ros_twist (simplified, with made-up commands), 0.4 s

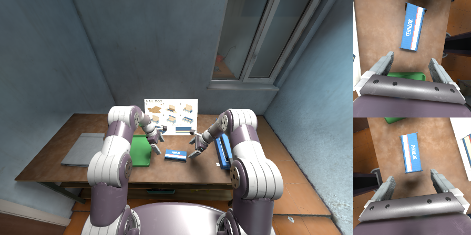R 481 -80 131, 4 50 -87, 100 -8 0, 94. L 499 123 131, -12 -34 -93, -99 9 10, 94. Base. Camera 26 2 850, 72 2 -69, 3 -100 0

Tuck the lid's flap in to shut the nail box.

finished: true
